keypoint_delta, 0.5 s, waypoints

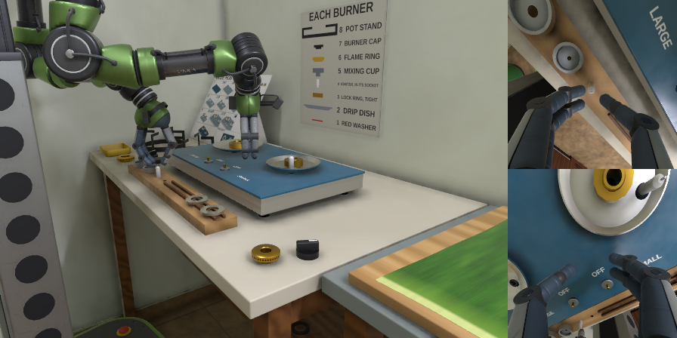R -18 210 931, -1 100 0, 6 0 -100, 48, tips 0 -33 145, 12 32 147, -12 32 146. L -262 239 971, 0 100 0, 99 0 -17, 20, tips 0 19 145, 12 -18 146, -12 -18 146. Base. Camera 1131, -1 27 96, 100 3 0

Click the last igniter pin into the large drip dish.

R500500500500500505500500496t500500500i500500500m500500500 L499520498486501504516501499t500491500i500507500m500508500 B500499500
